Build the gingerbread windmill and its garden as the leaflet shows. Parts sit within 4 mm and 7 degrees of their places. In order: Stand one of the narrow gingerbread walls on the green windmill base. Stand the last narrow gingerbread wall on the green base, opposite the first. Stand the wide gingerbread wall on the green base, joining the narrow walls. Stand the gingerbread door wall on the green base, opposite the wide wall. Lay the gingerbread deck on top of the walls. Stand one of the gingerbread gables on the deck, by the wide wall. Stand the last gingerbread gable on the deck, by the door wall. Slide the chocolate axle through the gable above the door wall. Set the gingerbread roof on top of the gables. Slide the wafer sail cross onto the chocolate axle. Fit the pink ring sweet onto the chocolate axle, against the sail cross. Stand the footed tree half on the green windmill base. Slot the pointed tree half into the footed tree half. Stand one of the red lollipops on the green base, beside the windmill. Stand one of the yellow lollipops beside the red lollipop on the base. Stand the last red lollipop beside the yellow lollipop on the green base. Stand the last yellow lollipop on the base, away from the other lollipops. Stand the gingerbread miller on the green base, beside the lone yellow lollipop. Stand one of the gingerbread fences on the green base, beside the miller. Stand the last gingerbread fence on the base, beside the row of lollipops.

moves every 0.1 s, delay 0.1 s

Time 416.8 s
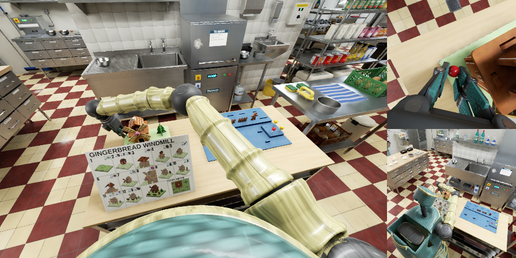C544 R389657400513597521589498454021e494570360 E492545

R500509500
R500511500
R500511500
R500506500
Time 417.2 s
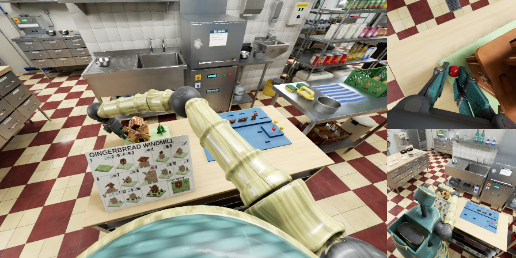C544 R389661400513597521589498454021e493572359 E492545

hold
hold
hold
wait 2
R500500499500500500514
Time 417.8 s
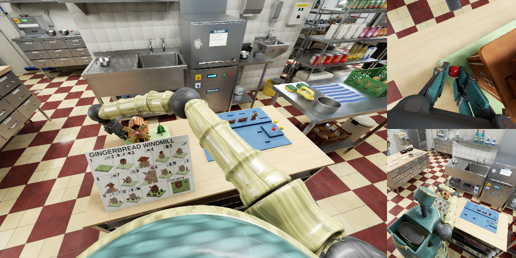C544 R389662400513597521589498454021e493573359 E492545

R500500499500500500511
hold
hold
R499493499
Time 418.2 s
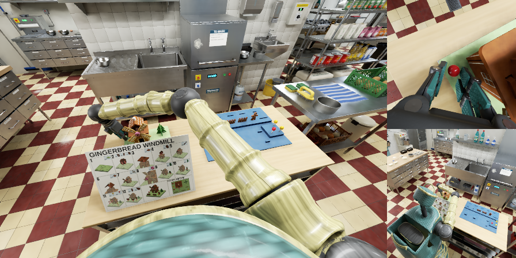C544 R389662400513597521589498454032e493573359 E492545

R498481496
R497467493500500500504
R497456491
R502448490
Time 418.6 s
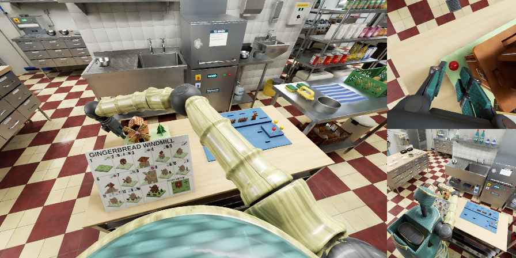C545 R388654399513597521589498454033e493568359 E492545

R512441491
R525442494
R538449497499500500500
R549460501
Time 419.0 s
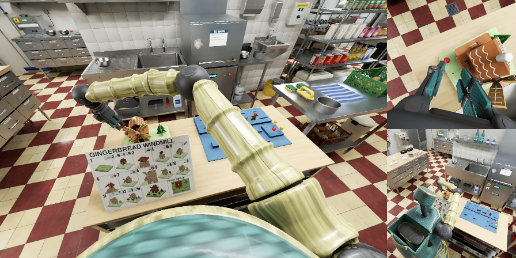C544 R393630395513597522589498455036e502552362 E492545

R556470505
R561478507
R564485509
R566490510
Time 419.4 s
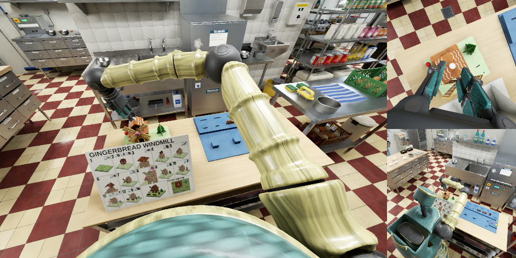C544 R417616396513597522589499455036e526540367 E492545

R567495511499501499500
R567498511499504498500e560497502
R567501511499510497500e555498499
R567504512500514497500e550499497
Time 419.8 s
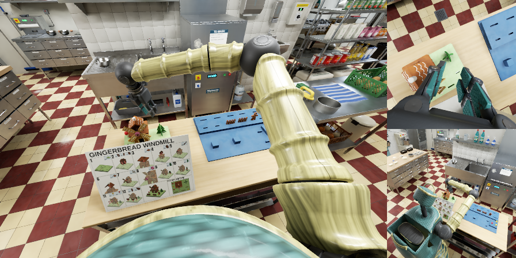C544 R446613400514597521588498453036e554536369 E492545

R567505512500516497500
R567506512500516496500
R567508512501516496500
R566509512501516496500
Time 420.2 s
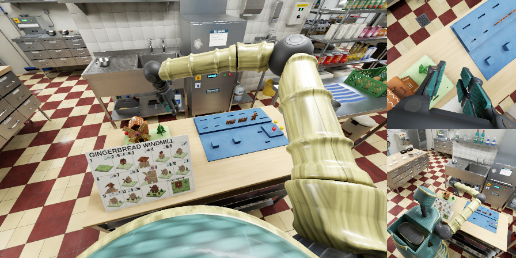C544 R475614405522596518576495435036e576535366 E492545

R566510512500516497500e543505490
R566511513500516497500e543508489
R566512513501516497500e540507488
R566512512501516496500e537506487
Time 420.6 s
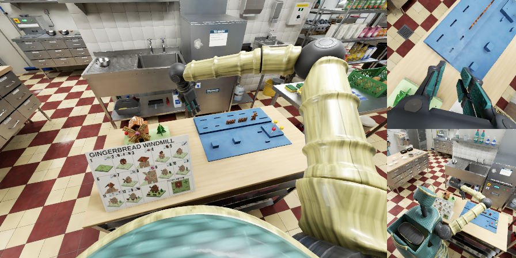C544 R504619411529595513557493418036e595537362 E492545

R565511512501516496500e536507486
R564512512501516497500e534509486
R564514512501516497500e533508485
R564514512501516496500e530510486
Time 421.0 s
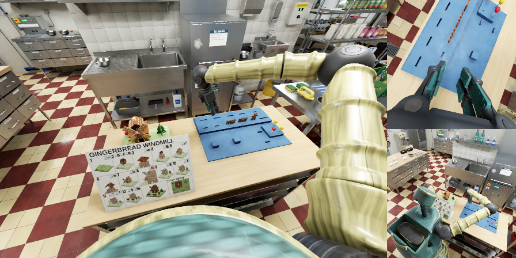C544 R532624416536593506536492407036e612540355 E492545

R564514513501516496500
R563514513501515497500
R563514512501515497500
R563515511501516497500
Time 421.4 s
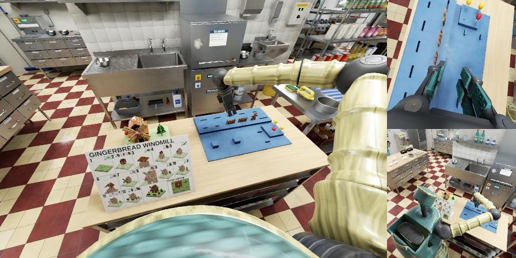C545 R561630422540591498512492401036e625544349 E492545

R563516512501516496500e521515488
R562516512501515496500e518516490
R562517512502515497500
R562517512502515497500
